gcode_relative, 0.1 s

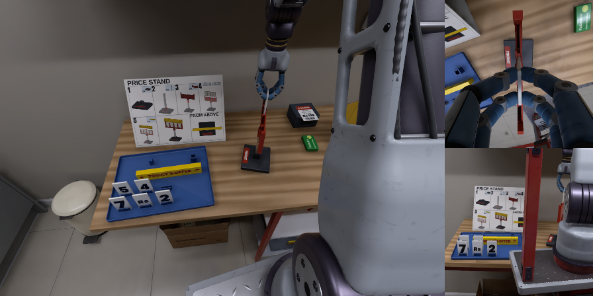R 753 -154 1122, 1 -1 -100, -46 -89 1, 0, tips 18 -6 146, 18 8 146, -18 8 145, -18 -6 146. Base. Head -17 47. Camera 213 167 1505, 65 -19 -73, -29 -96 0

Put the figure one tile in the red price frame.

G91 G1 X0.0 Y-0.1 Z-8.7 A-0.2 B0.0 C-0.2 S0.0
